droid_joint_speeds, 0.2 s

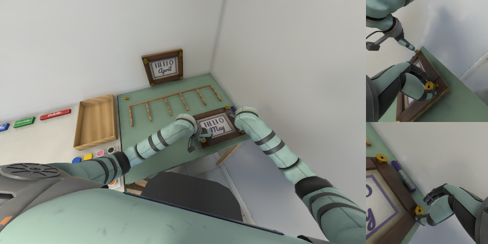R joints 31 30 -37 105 54 -136 140, 469 -219 66, 0 0 -100, 66 -75 0, 36, tips 13 15 105, 18 63 105, 4 64 105. L joints 23 14 -42 111 54 -91 24, 363 -25 55, 0 0 -100, -52 85 0, 18, tips 13 -23 104, 18 -53 105, 3 -55 105. Torso joints 300. Base. Head 12 53. Camera 100 15 615, 52 12 -84, 21 -98 -2

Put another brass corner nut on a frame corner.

[0.00, 0.00, 0.00, -0.01, 0.00, 0.00, 0.00, 0.56, 0.000, 0.000, 0.000, 0.000, 0.000, 0.000, 0.000, 0.000, 0.000, -0.03, -0.07, -0.08, 0.00, -0.11, -0.01, 0.06, 0.96, 0.000, 0.000, 0.000, 0.000, 0.000, 0.000, 0.000, 0.000, 0.000, 0.000, 0.000, 0.000, 0.00, 0.00, 0.00]
